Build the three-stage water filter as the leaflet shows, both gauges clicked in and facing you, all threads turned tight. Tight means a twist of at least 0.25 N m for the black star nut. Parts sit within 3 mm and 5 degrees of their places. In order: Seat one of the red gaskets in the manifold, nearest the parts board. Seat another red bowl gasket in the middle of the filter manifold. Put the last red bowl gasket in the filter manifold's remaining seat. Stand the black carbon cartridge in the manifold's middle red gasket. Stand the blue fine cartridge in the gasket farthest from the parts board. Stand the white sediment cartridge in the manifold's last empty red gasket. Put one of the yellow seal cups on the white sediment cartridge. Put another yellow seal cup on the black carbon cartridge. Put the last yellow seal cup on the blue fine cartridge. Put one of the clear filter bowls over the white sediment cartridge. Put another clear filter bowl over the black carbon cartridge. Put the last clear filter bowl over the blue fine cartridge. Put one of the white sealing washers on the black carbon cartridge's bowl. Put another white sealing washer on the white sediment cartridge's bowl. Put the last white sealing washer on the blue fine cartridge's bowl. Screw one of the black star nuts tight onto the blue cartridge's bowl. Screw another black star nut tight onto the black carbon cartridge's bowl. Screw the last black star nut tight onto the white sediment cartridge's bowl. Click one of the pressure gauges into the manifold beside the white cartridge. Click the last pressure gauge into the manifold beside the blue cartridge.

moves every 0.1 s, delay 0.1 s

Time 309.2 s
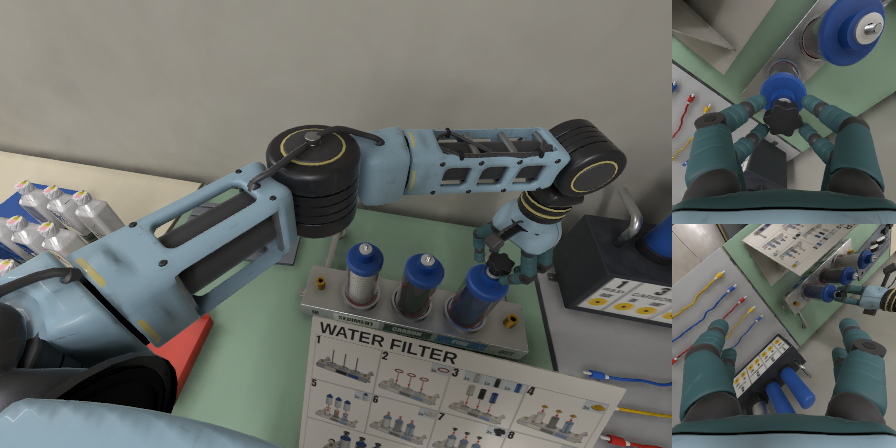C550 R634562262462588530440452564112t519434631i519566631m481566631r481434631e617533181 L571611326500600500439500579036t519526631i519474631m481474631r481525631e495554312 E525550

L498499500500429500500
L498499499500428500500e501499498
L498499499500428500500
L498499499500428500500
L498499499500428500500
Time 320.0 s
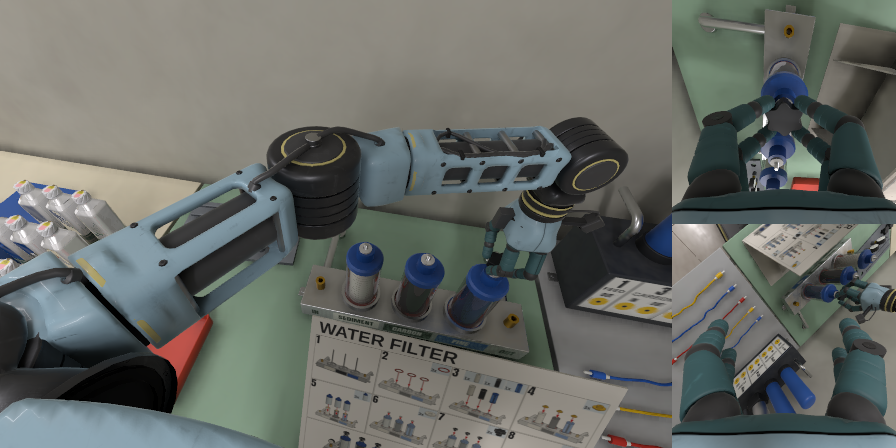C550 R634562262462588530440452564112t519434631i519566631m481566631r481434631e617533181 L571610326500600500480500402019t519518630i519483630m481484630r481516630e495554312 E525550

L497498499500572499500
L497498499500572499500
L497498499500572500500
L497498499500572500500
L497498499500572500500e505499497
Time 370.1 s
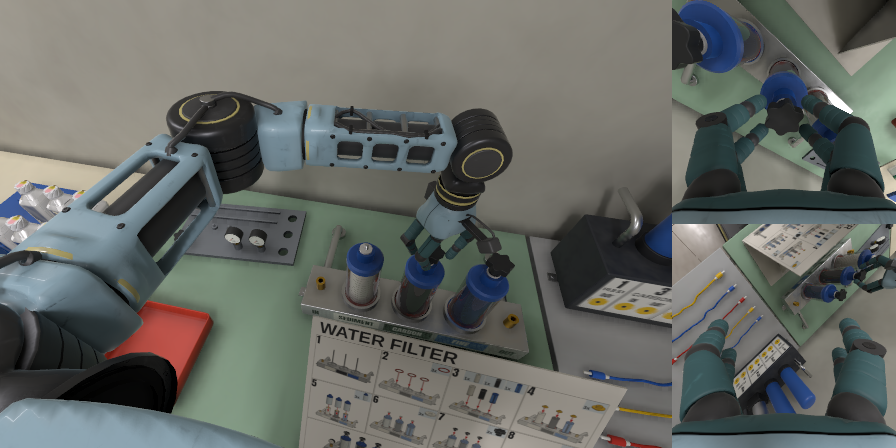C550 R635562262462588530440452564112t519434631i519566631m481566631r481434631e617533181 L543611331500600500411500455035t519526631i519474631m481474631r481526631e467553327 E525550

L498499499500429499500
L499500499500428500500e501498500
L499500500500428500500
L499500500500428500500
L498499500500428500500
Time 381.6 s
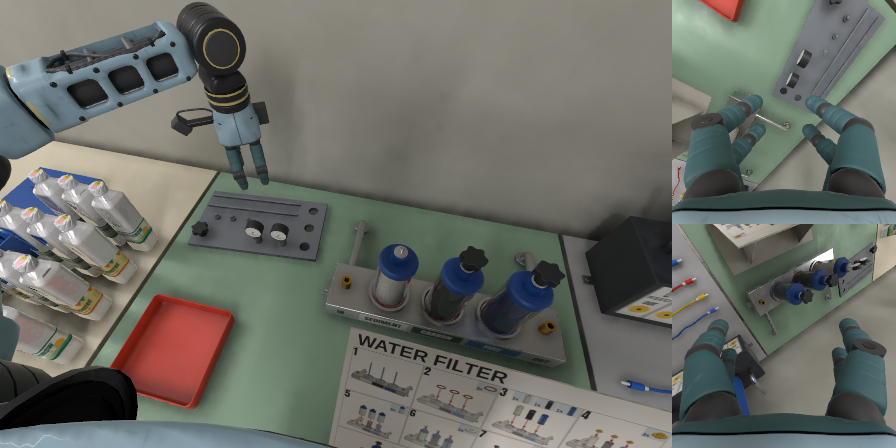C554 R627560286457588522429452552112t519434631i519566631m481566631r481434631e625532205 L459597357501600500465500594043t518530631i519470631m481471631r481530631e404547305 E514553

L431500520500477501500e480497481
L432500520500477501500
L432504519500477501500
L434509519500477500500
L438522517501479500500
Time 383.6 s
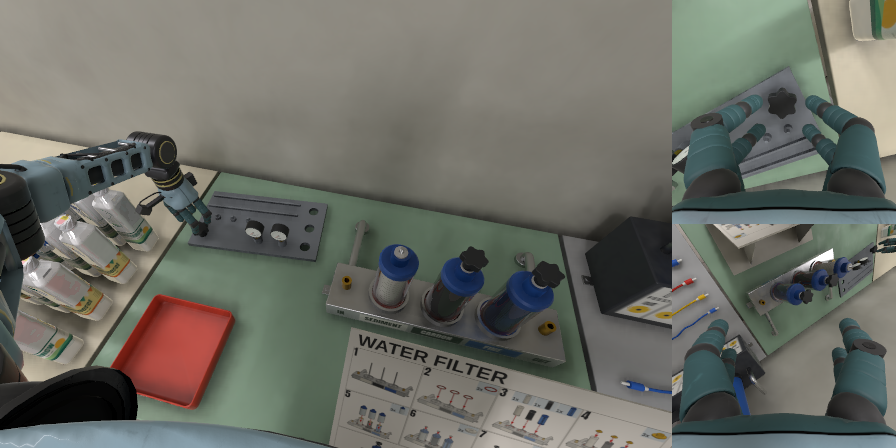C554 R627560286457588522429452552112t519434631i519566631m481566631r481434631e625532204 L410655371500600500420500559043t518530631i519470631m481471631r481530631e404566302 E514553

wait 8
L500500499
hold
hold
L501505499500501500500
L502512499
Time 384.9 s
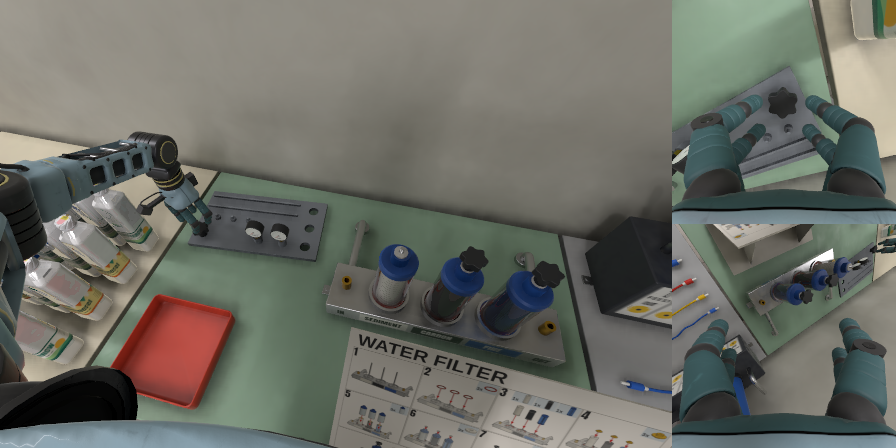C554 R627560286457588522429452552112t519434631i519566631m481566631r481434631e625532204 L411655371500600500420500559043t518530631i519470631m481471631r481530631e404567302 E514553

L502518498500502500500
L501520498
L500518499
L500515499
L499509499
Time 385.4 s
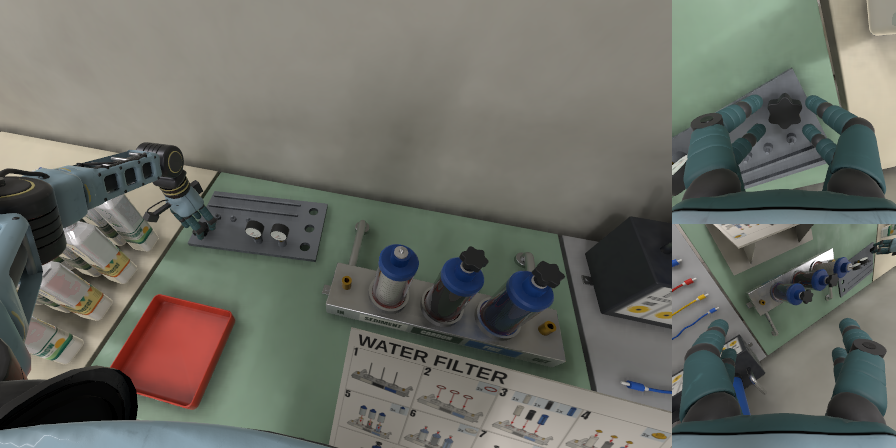C554 R627561286457588522429452552112t519434631i519566631m481566631r481434631e625532204 L411662371500600500421500561043t518530631i519470631m481471631r481530631e407570303 E514553

hold
hold
Lt500494500i500506500m500505500r500494500
Lt500488500i500512500m500511500r500488500
Lt500488500m500511500
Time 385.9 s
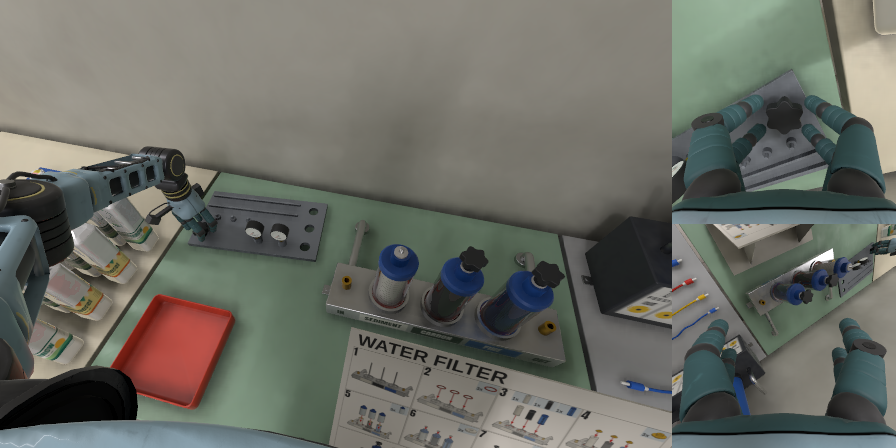C554 R627560286457588522429452552112t519434631i519566631m481566631r481434631e625532204 L411664371500600500421500561038t518527631i519473631m481472631r481528631e409572304 E514553

Lt500489500i500511500m500511500r500488500
Lt500498499i500504499m500504499r500496499
Lt500494497i500510496m500510496r500490496
Lt500490495i500517493m500517493r500484493
Lt500489496i500517493m500517493r500483493
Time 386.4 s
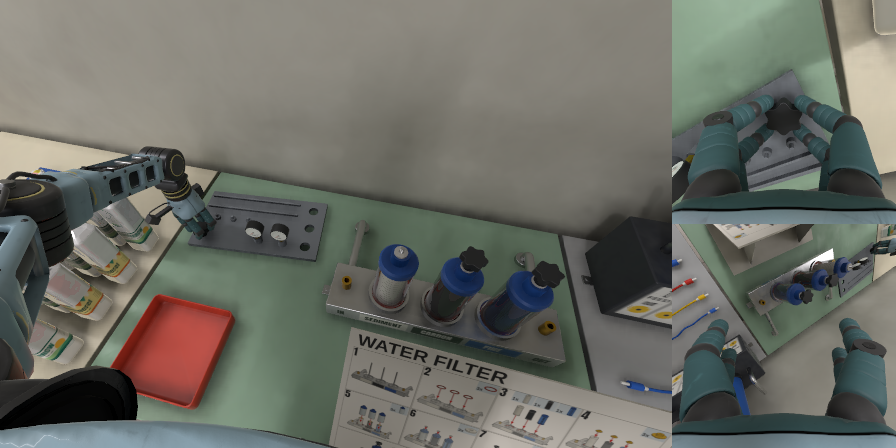C554 R627561286457588522429452552112t519434631i519566631m481566631r481434631e625532204 L411664371500600500421500561019t519518630i519482630m481481630r481518630e409572304 E514553

Lt500489496i500518493m500517493r500482493
hold
Lm500516494r500484494
hold
hold
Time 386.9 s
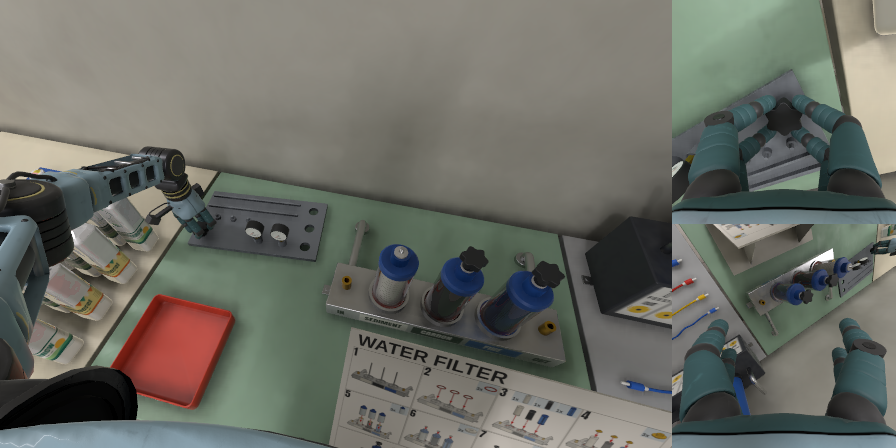C554 R627560286457588522429452552112t519434631i519566631m481566631r481434631e625532204 L411664371500600500421500561016t520516629i519484630m481484629r481516630e409572304 E514553

L500494499
L500486499
L500475499
L500464499e484479495
L499451499e481473493
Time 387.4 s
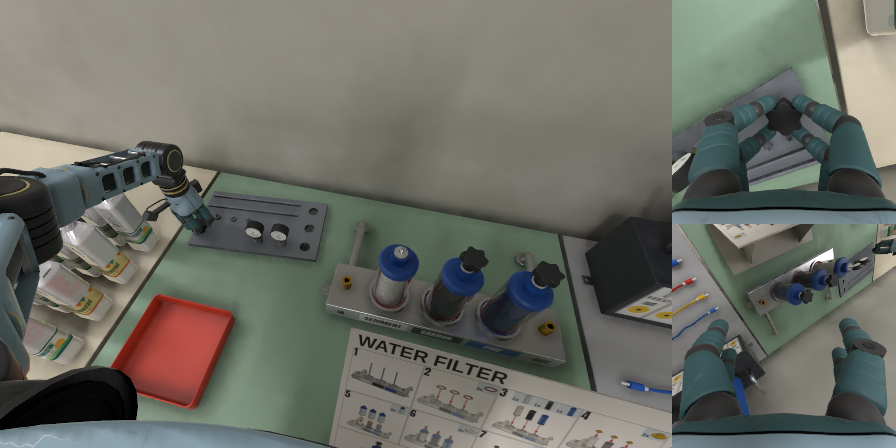C554 R627561286457588522429452552112t519434631i519566631m481566631r481434631e625532204 L411659371500600500421500561016t520516629i519484630m481484630r481516630e407570303 E514553

L499441499
L499433498
L500430498
L500428498
L501428498
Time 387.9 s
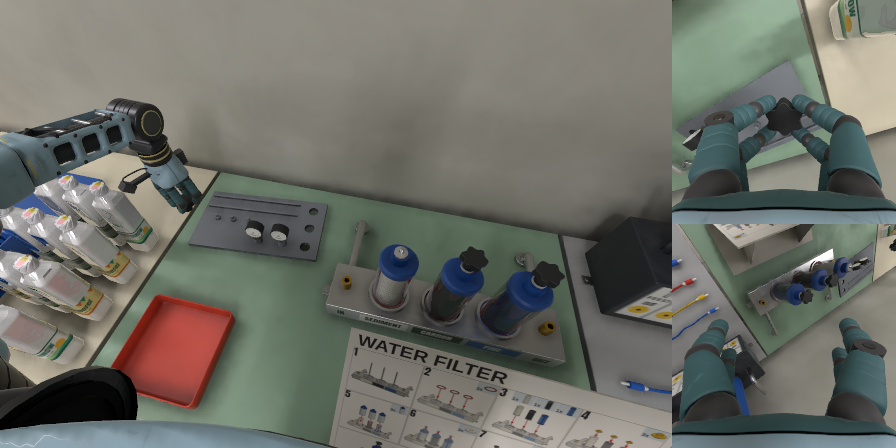C554 R627561286457588522429452552112t519434631i519566631m481566631r481434631e625532204 L411635371500600500421500561015t520516629i519484630m481484630r481516630e398559299 E514553

L504428497500498500500
L510429495500496500500
Re501501502 L520433491500493500500e497480497
L530438486499489500500
L543450481499485499500
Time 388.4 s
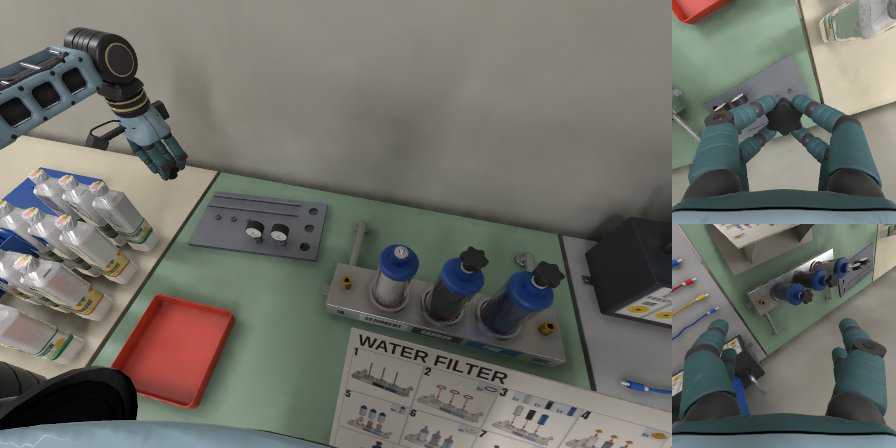C554 R627561286457588522429452552112t519434631i519566631m481566631r481434631e625532204 L415606369500600501418499557015t520516629i519484630m481484630r481516630e394551295 E514553

L553463477499481499500
L560478474499479499500
L564488473499477500500
L566495472499476500500
L567498472499476499500e516498516
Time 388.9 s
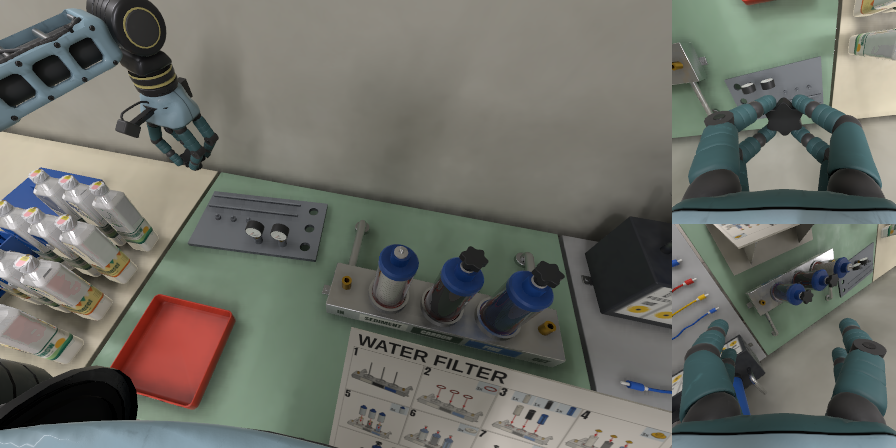C554 R627561286457588522429452552112t519434631i519566631m481566631r481434631e625532205 L437594361499600501405499532015t520516629i519484630m481484630r481516630e395547296 E514553

L567499471500476499500e519496518
L567500471500476499500e523494520
L567500471500476499500
L567500471499476499500
L567500471499476499500
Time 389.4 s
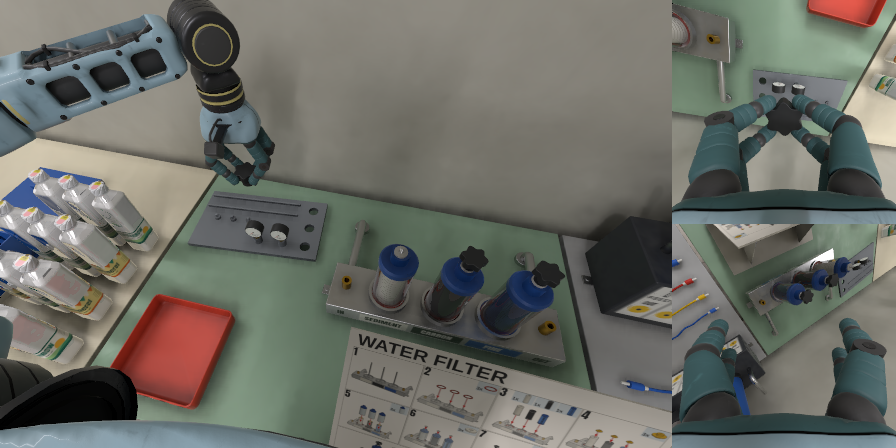C554 R627560286457588522429452552112t519434631i519566631m481566631r481434631e625532205 L464594350499600501400499499015t520516629i519484630m481484630r481516630e402545303 E514553

L567500471499475498500
L567500471500476498500
L567500471500476499500e547497522
L567500471500476499500e551495520
L567500471500476499500e554494517
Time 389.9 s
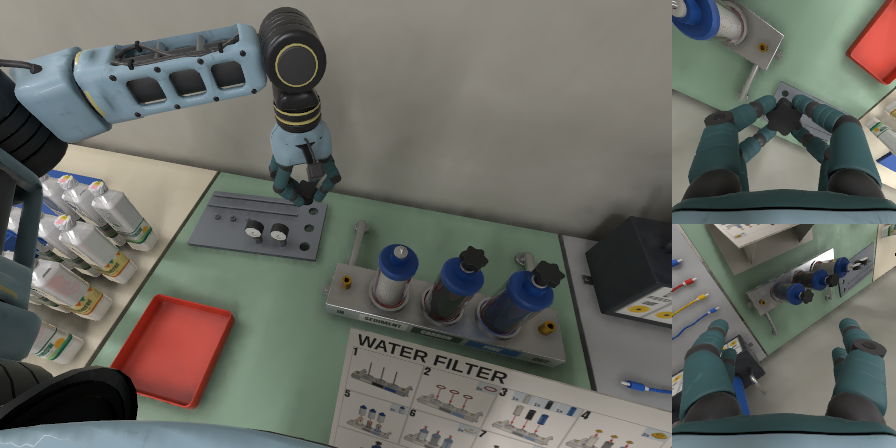C554 R627560286457588522429452552112t519434631i519566631m481566631r481434631e625533205 L491594340499600501406499466015t520516629i519484630m481484630r481516630e417545313 E514553

L567500471500476499500e558496514
L566499471500476499500e560497510
L562499472500477499500e558498506
L556499474500479498500e553498502
L545499479500483498500e542497499
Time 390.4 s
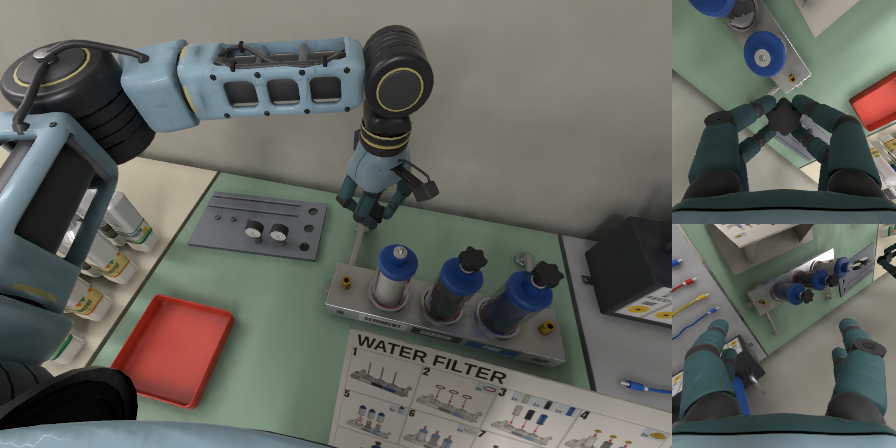C554 R627561286457588522429452552112t519434631i519566631m481566631r481434631e624532204 L518594329499600501422499437015t520516629i519484630m481484630r481516630e440543319 E514553

L533500485500484498500
L520500491500473499500
L509500495500458499500
L502499497500446499500
L499499499500441499500
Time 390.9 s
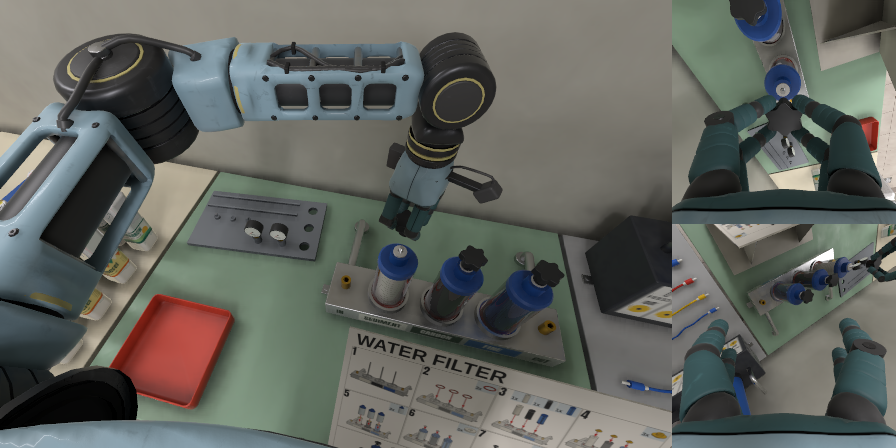C554 R627560286457588522429452552112t519434631i519566631m481566631r481434631e624532205 L529594325500600500452500412015t520515629i519484630m481484630r481516630e452541319 E514553

L499499499500439499500e501496500
L499500499500438499500
L499500499500438500500
L498500499500438500500e501495499
L498499499500438500500
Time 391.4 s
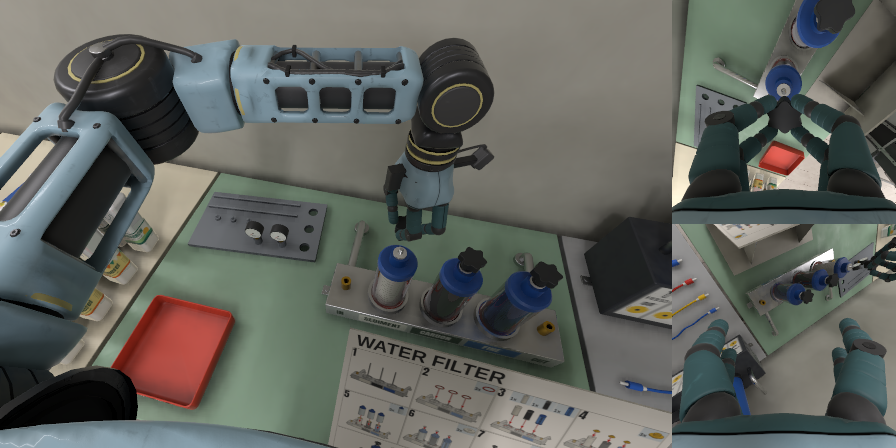C554 R627561286457588522429452552112t519434631i519566631m481566631r481434631e624532204 L529595325500600500535500406014t520515629i519485630m481485629r481516630e453541319 E514553

L498499499500441500500
L499499499500457500500
L499499499500475500500
hold
hold
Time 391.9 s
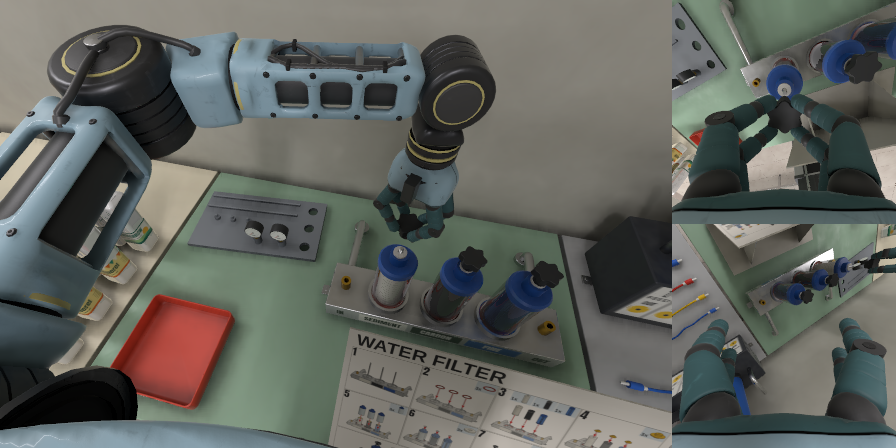C554 R627561286457588522429452552112t519434631i519566631m481566631r481434631e624532204 L529594325500600500584500445014t520515629i519485630m481485629r481516630e453539319 E514553

hold
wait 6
L497500500
hold
hold
L498499499
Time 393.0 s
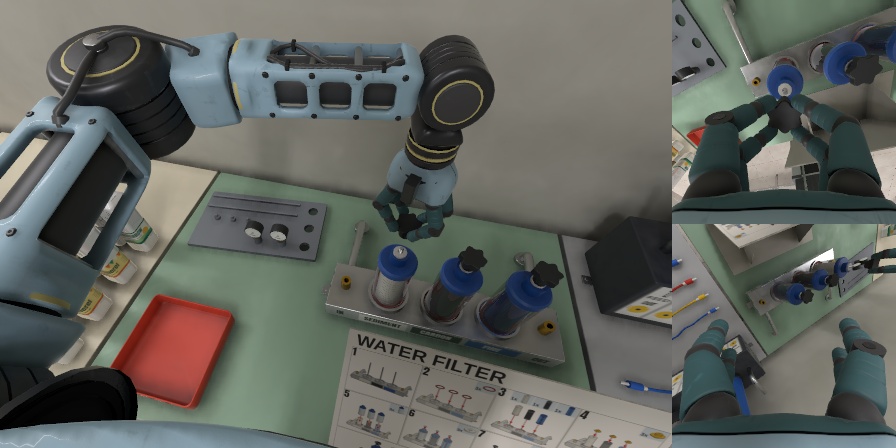C554 R627561286457588522429452552112t519434631i519566631m481566631r481434631e624532204 L529594325500600500584500446014t520515629i519485630m481485629r481516630e452539319 E514553

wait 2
L500506499
L500514499
L500524499
L499529499e502511501
L499528499
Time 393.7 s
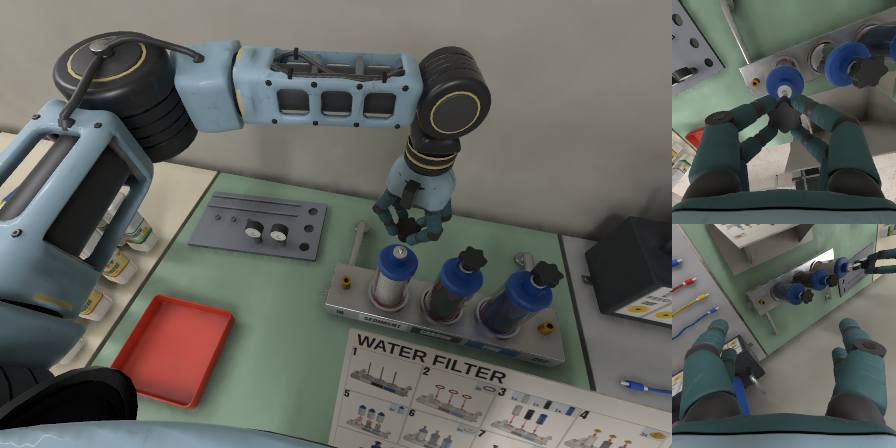C554 R627561286457588522429452552112t519434631i519566631m481566631r481434631e624532205 L529598325500600500584500446014t520515629i519485630m481485629r481516630e453541319 E514553

L499523499
L499517499
L498514499
L499509499
hold
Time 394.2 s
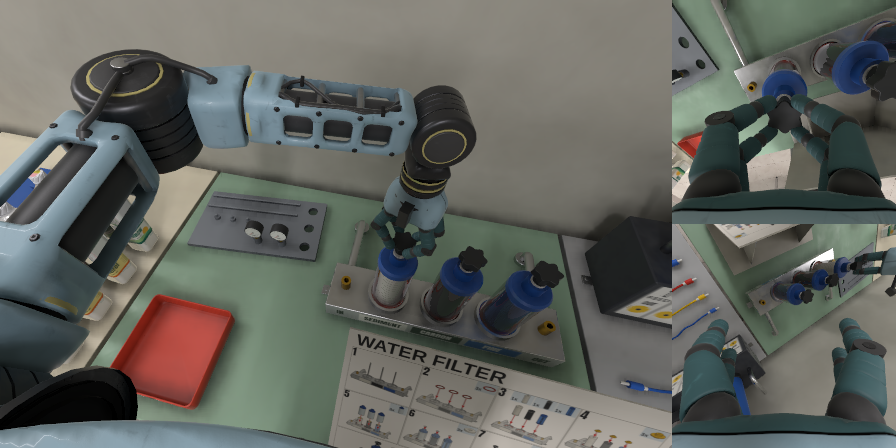C554 R627561286457588522429452552112t519434631i519566631m481566631r481434631e624532204 L529607325500600500584500446014t520515629i519485630m481485629r481516630e453545319 E514553

hold
L498503499
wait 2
L499502499
L499500499500504500500
L499500499500522500500
